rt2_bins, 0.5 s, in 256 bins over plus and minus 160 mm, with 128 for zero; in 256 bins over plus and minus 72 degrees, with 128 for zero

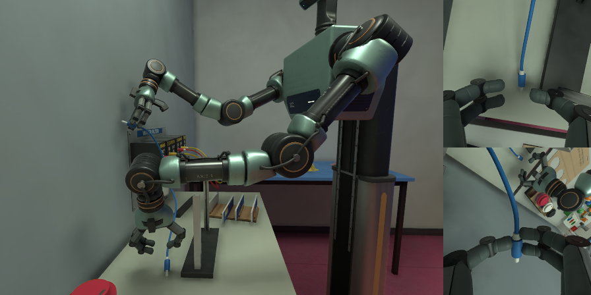R 678 18 386, 20 55 -81, -57 74 36, 8, tips 0 -14 128, 12 10 130, -12 12 130. L 588 164 72, -5 -31 -95, -100 2 5, 31, tips 0 25 129, 12 -23 130, -12 -23 131. Base. Camera 490 711 408, -12 -98 -13, -99 12 -1

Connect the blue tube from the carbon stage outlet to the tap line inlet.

0 128 128 128 128 128 128 255 128 128 128 128 128 128 128 128 128 122 123 106 125 130 134 193 128 128 128 128 128 128 128 128 128 128 128 128
